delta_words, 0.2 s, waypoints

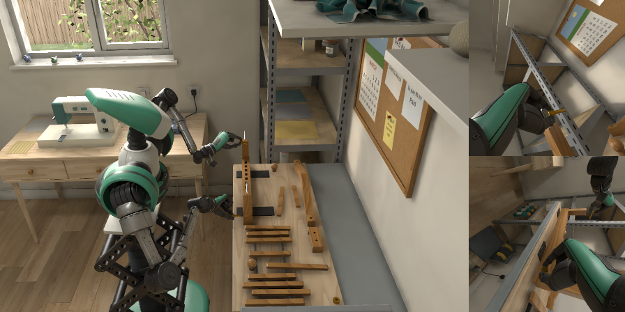R -46 1127 1350, 70 71 0, 1 0 100, 4, tips 15 33 124, 16 57 125, 7 46 63, -11 42 56, -22 42 51. L -6 978 1734, 80 36 47, -32 93 -17, 4, tips 15 -33 124, 16 -58 126, 6 -45 63, -10 -43 56, -22 -42 51. Base. Camera 1185, -2 52 85, 100 3 0

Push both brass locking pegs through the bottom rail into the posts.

R close 4t501513496i502488496m500499500r500500500l500500500 L left 28 down 29 away 26 tipnear 5 ccw 6 tipright 4 close 4t502487496i502513495m500500500r500500500l500500501 B500500500
